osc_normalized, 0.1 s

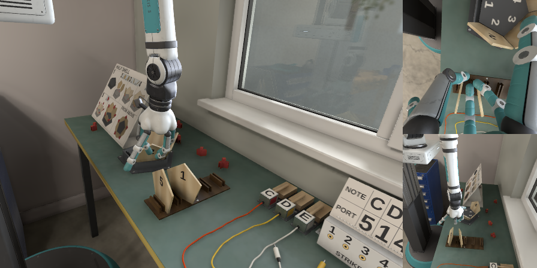R 354 -245 135, -2 17 -99, 70 -70 -13, 14, tips 0 -14 146, 113 -36 129, 8 12 146, -9 12 146, -113 -37 129. Base. Camera 50 -834 486, 58 71 -40, 79 -60 7

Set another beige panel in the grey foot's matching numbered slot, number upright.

[-0.021, -0.059, -0.008, -0.047, -0.025, 0.208, 0.82, 0.000, 0.000, 0.000, 0.000, 0.000, 0.000, 0.000, 0.000, 0.000, 0.000, 0.000, 0.000, 0.000, 0.000, 0.000, 0.000, 0.000, 0.000]
